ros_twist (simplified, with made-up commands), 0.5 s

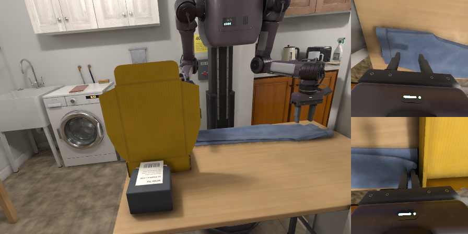R 293 -276 42, 0 0 -100, 0 -100 0, 8. L 364 227 75, 0 0 -100, -1 -100 0, 50. Base. Camera 1115 -391 436, -93 7 -35, 10 99 -8

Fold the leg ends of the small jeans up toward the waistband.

right_twist: {linear: {x: 0.004, y: 0.054, z: 0.079}, angular: {x: 0.01, y: 0.00, z: -0.03}}
right_gripper: {position: 0.006}
left_twist: {linear: {x: 0.000, y: 0.000, z: 0.000}, angular: {x: 0.00, y: 0.00, z: 0.00}}
left_gripper: {position: 0.050}
cmd_vel: {linear: {x: 0.000, y: 0.000}, angular: {z: 0.000}}
